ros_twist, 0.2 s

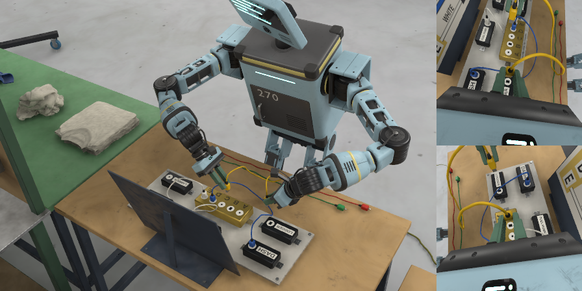R 539 31 187, 1 65 -76, 100 -2 0, 17. L 521 200 183, 0 -69 -72, -100 0 0, 17. Base. Camera 1569 840 1419, -61 -48 -63, -57 82 -8

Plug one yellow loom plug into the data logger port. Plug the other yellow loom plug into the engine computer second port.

right_twist: {linear: {x: 0.000, y: 0.000, z: 0.000}, angular: {x: 0.00, y: 0.00, z: 0.00}}
right_gripper: {position: 0.000}
left_twist: {linear: {x: 0.002, y: -0.001, z: -0.001}, angular: {x: 0.00, y: 0.00, z: 0.00}}
left_gripper: {position: 0.000}
cmd_vel: {linear: {x: 0.000, y: 0.000}, angular: {z: 0.00}}
